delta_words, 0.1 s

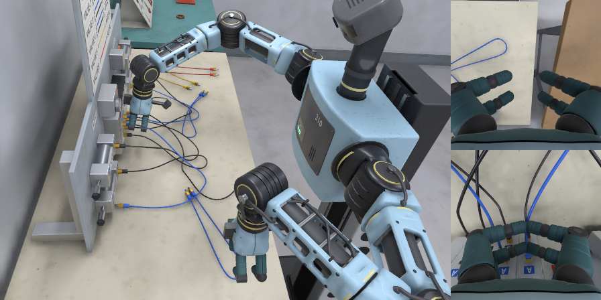R -206 761 962, -13 99 -1, 5 -1 -100, 0, tips 19 -4 109, 19 6 109, -19 6 108, -19 -3 109. L 105 651 416, 0 100 0, 12 0 -99, 35, tips 19 26 110, 19 -26 110, -19 -26 111, -19 26 110. Base. Camera 842, 7 65 76, 99 -11 0

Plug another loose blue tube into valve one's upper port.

R right 4 down 1 away 1 tipright 1t500516485i500479477m500480479r500520478 L left 3 down 1 tipaway 0 close 1t500499500i500499500m500500500r500500500 B500500500
